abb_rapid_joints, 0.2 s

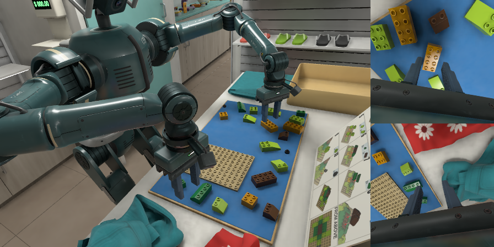R joints 103 55 -102 105 -83 87 -116, 451 -253 143, 1 0 -100, -25 -97 0, 41. L joints 107 39 -125 87 -75 67 4, 517 241 63, 1 0 -100, -61 -79 0, 40. Torso joints 346. Base. Camera 668 -559 543, -47 70 -53, 86 51 -9
T_ROB_R: MoveAbsJ [103.5,54.5,-101.7,105.3,-82.8,87.0,-115.9], vmax, fine, tool0;
T_ROB_R: g_MoveTo 40.8;
T_ROB_L: MoveAbsJ [106.5,39.2,-124.5,87.4,-75.1,66.9,3.9], vmax, fine, tool0;
T_ROB_L: g_MoveTo 40.5;
Set_torso [345.9];
Set_base [0.0,0.0,0.0];

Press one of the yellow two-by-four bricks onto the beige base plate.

T_ROB_R: MoveAbsJ [103.4,54.5,-101.7,105.4,-82.9,87.0,-115.9], vmax, fine, tool0;
T_ROB_L: MoveAbsJ [106.0,39.5,-123.7,87.5,-75.7,67.4,3.9], vmax, fine, tool0;
Set_base [-0.2,0.2,0.0];
